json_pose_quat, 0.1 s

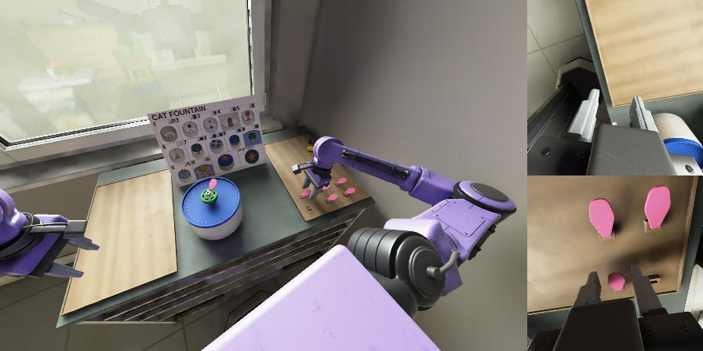R 356 -412 38, 1 9 -100, -98 19 1, 44. L 420 240 197, 0 0 -100, 83 -55 0, 44. Base. Head -32 50. Camera 115 -41 613, 54 -34 -77, -54 -84 0
{"right": {"position": [0.356, -0.412, 0.038], "rotation": [0.034, -0.635, 0.771, 0.033], "gripper": 0.044}, "left": {"position": [0.420, 0.240, 0.197], "rotation": [0.000, -0.881, -0.472, -0.001], "gripper": 0.044}, "base": [0.000, 0.000, 0.000], "head": [-0.567, 0.874]}

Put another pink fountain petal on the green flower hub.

{"right": {"position": [0.356, -0.412, 0.032], "rotation": [0.033, -0.634, 0.772, 0.031]}, "head": [-0.566, 0.874]}
